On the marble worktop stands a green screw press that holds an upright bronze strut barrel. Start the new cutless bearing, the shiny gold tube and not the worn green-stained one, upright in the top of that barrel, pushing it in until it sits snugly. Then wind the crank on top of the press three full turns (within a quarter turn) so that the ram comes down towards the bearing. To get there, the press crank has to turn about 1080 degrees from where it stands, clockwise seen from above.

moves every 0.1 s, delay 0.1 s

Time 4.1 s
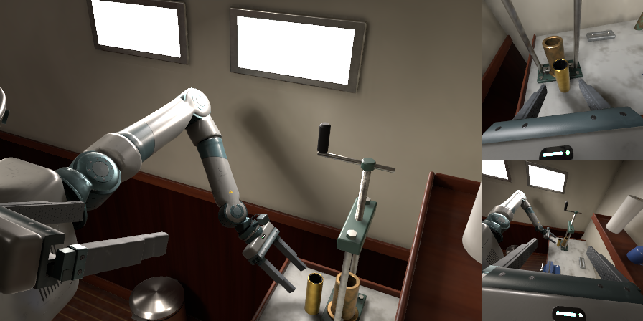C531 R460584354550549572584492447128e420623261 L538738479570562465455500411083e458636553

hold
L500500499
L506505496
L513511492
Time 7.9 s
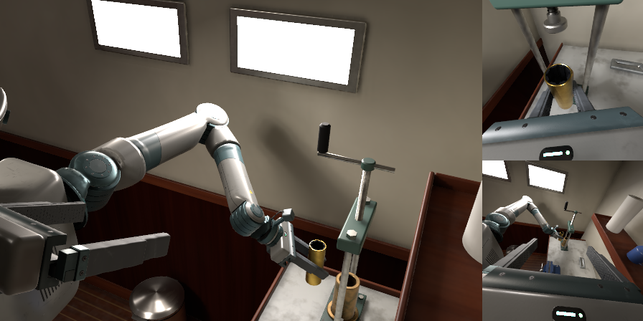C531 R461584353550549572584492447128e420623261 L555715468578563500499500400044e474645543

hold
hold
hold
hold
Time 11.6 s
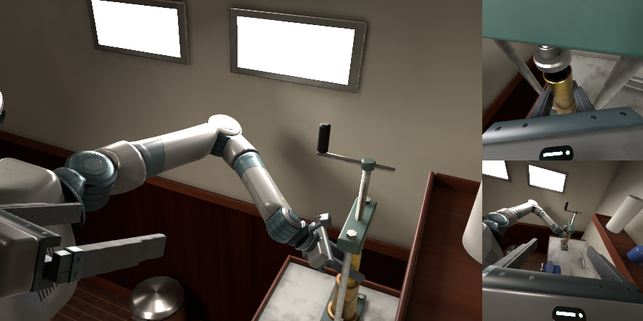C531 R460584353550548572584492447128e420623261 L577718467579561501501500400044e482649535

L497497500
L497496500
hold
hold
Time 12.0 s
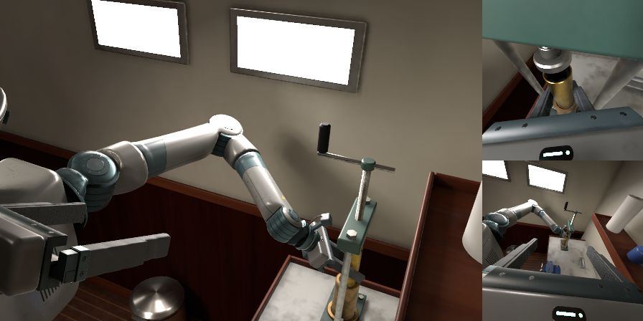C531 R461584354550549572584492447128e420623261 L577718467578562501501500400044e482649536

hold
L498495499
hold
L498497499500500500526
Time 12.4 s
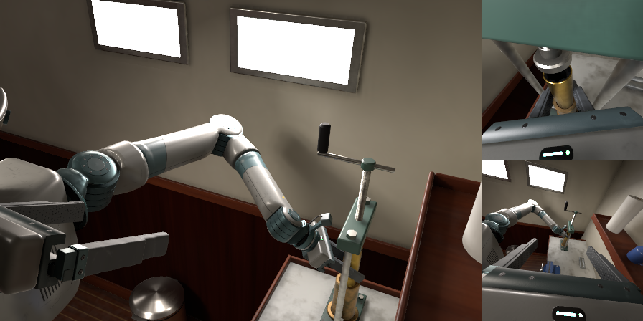C531 R461584354550549572584492447128e420623261 L577718467578562501501500400044e482649536

L498498499
L497500500
hold
L491502500
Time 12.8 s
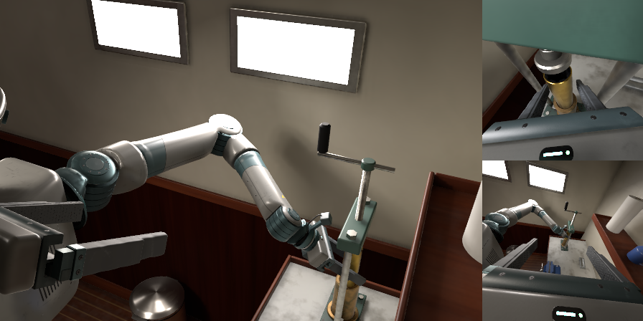C531 R460584353550548572584491447128e420623261 L576718467578562501501500400070e482649536

L478500500
L460498500
L445494501500499501500
L440485504500498502500
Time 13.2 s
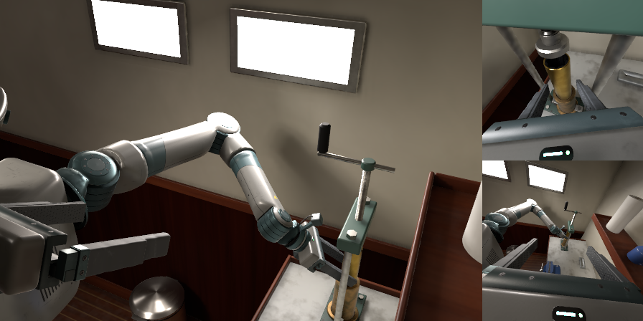C531 R461584354550549572584492447128e420623261 L569718467578562501501500400070e480648538

L443472509500497504500
L452459513500495507500
L461448516500494509500
L469442515499494510500
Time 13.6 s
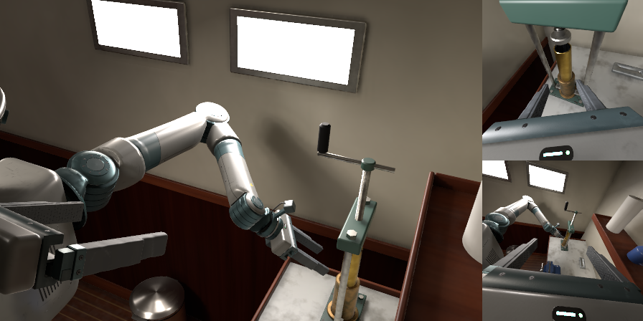C531 R460584354550549572584492447128e420623261 L550708470575566504505500400070e472643544

L474438514499494510500
L478435511499494510500
L481434509499495509500
L483433506499495507500
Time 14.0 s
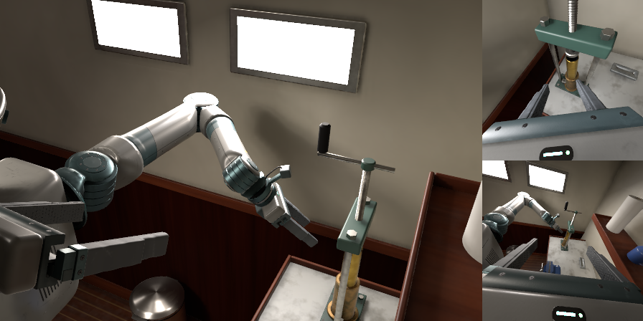C531 R460584354550549572584492447128e420623261 L542688474566574508512500401070e466636548

R498499499 L484432505499495506500
L486431503499495505500
L487431502498495505500
L489436500499495505500e526490481
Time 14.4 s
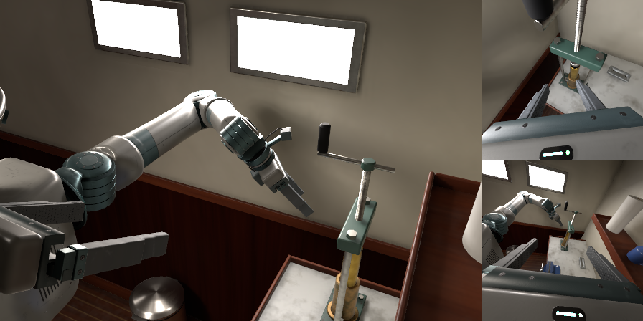C531 R460584354550549572584492447128e420623261 L537665476560579510518499402070e468634547

L491444499499496505500
L494452498499497505500
L495458498499497504500e521486482
L497465498500498504500e514480487
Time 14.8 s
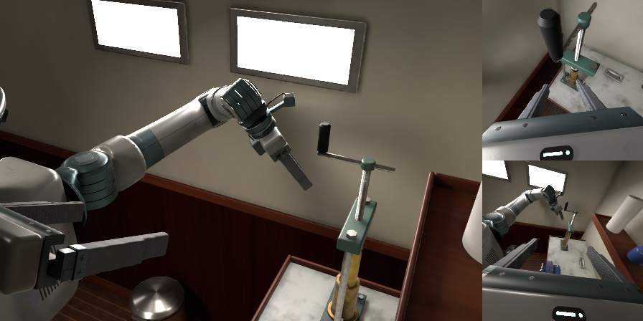C531 R460584353550549572584492447128e420623261 L535646476555583511522499403070e476630542

L497471499500498503500e508476490
L498475499500498503500e503474494
L498477499e501474494
L498478499499498502500e500476495
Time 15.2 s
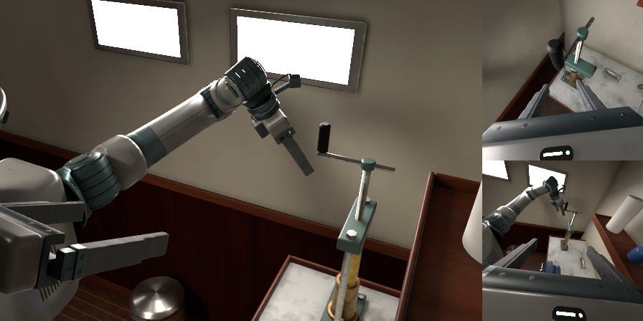C531 R460584354550549572584492447128e420623261 L534637476551585512525499403070e479623538

L498477498499499502500e500476494
L500471499499498504500e500471493
L502464499499498505500e499463490
L503457499499497506500e498456487
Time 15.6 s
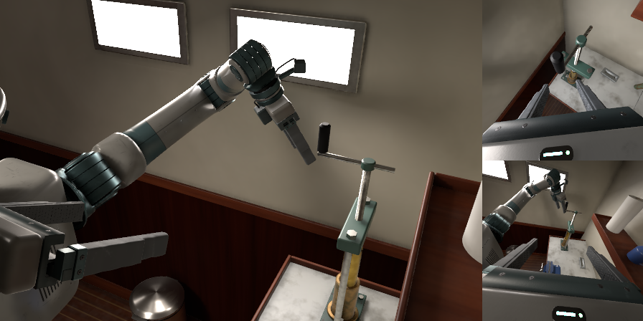C531 R460584354550549572584492447128e420623261 L535629476548587512526499404070e479615537

L505450500499497506500e496450484
L508445501499496507500e494446480
L509447502498496507500e494449479
L508456502498497506500e494457480
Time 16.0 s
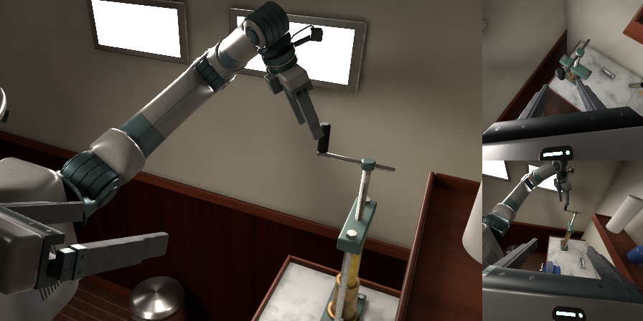C531 R460584354550549572584492447128e420623261 L537612476540591513530500405070e478599532

L505471501
hold
L500495501
hold
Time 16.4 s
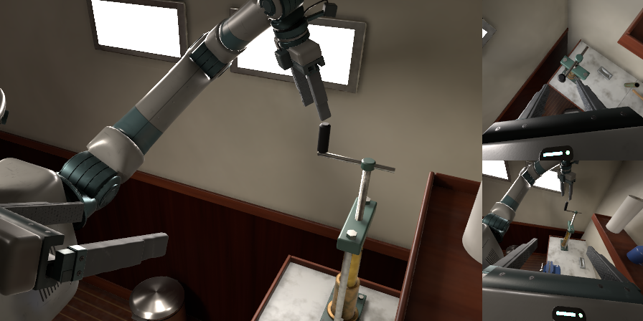C531 R460584353550549572584492447128e420623261 L540603477535593512532500405070e476587527

hold
hold
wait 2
L497499498
hold
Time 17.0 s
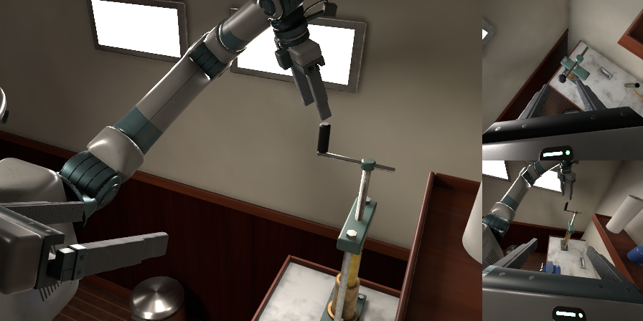C531 R460584353550549572584492447128e420623261 L540603477536593512532500405070e476588527

hold
L498499499
L498499499
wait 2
L503511501
L509524503501500500493
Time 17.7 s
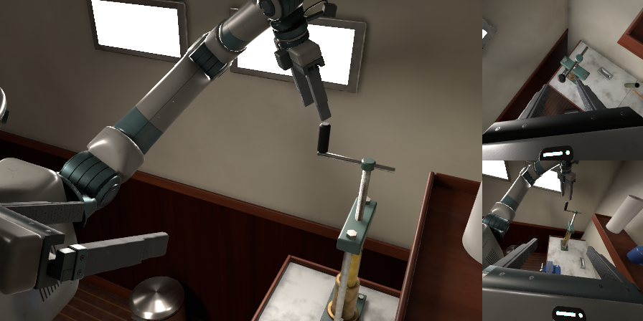C531 R460584353550549572584492447128e420623261 L540603476536593512532500405070e476588527

L514537506
L517543507500499500487e505522509
L515540506
L511532505500500500500
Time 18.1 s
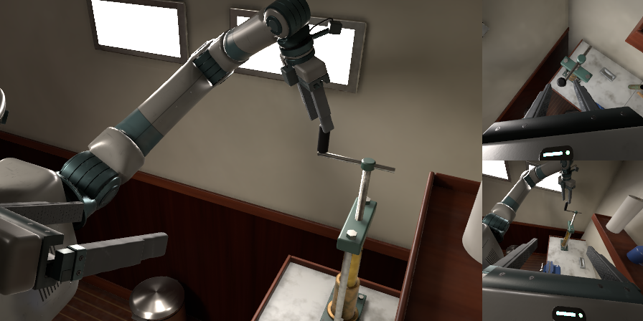C531 R460584353550549572584492447128e420623261 L544614478536593513532501405056e477594529

L505518502
L501507500
hold
L498499499500500500460
